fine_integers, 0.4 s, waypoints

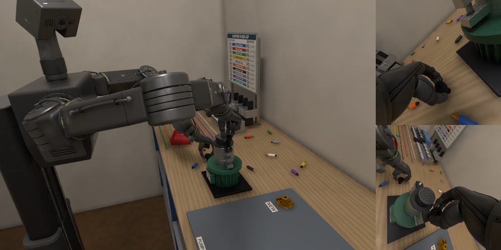R 560 -56 225, -2 -2 -100, 74 67 -2, 19, tips 14 24 104, 20 54 105, 5 57 105, -8 34 51, -18 33 46. L 542 168 38, 1 -2 -100, -99 -11 0, 28, tips 12 -20 104, 20 -60 106, 6 -60 105, -9 -36 47, -18 -35 43. Base. Camera 284 -818 604, 17 91 -37, 97 -22 -9
56030,-5571,22524,-12745,-28621,326,1936,1441,2364,10408,2005,5447,10458,526,5673,10454,-822,3361,5103,-1762,3326,4568,54186,16779,3767,23289,-20948,239,2761,1227,-1981,10433,2016,-6042,10567,555,-5961,10456,-874,-3623,4722,-1825,-3499,4293,0,0,0

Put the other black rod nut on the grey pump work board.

56335,-5609,22520,2624,-31262,50,436,1345,3849,9976,1910,4794,10271,516,4900,10176,-819,3361,4835,-1770,3441,4303,54209,16773,3776,23288,-20945,232,3847,1229,-1391,10432,2012,-6530,10564,555,-6461,10556,-868,-3365,5366,-1831,-3373,4615,2,-11,-3
